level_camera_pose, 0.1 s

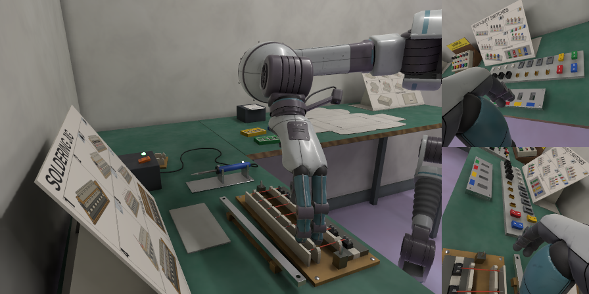R 136 280 459, 0 100 0, -7 0 -100, 99, tips 22 1 154, 34 120 155, 9 121 154. L 443 141 330, 0 100 0, 52 0 85, 119, tips 22 14 152, 30 -130 154, 6 -130 154. Camera 1174, -1 32 95, 100 3 0
R534570365500600500493500400099t500500500i500500500m500500500 L611535332500600500552500585119t500500500i500500500m500500500

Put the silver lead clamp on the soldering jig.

R529571367500600500468500405083t500509499i500491499m500489501 L611535333500600500552500585119
